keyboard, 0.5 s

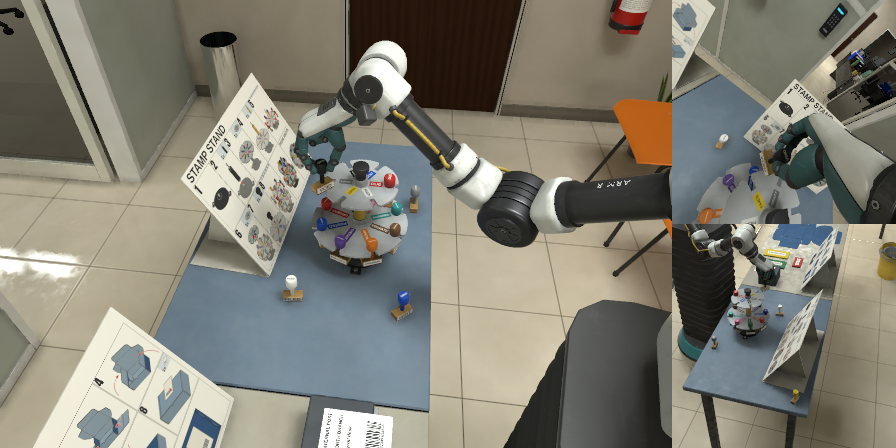R -36 596 751, 0 100 0, -99 0 11, 15, tips 15 32 124, 24 61 125, 6 62 124, -10 43 56, -22 42 51. Base. Camera 888, -1 71 71, 100 1 0

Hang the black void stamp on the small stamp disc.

> d24 f27 w116 e13 x15 thumb -1 -3 2 index 0 2 0 middle 0 2 1
